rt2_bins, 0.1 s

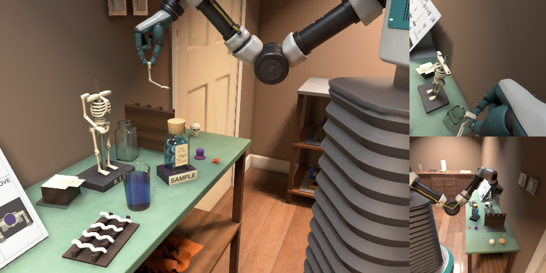R 592 -307 288, 1 15 -99, 99 14 3, 0, tips 15 37 125, 16 58 125, 7 45 65, -10 42 58, -22 41 52. Base. Camera 483 681 427, -5 -94 -34, -100 4 2

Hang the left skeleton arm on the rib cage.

0 134 136 130 127 127 113 254 128 128 128 128 128 128 128 128 128 128 128 128 128 128 128 128 128 128
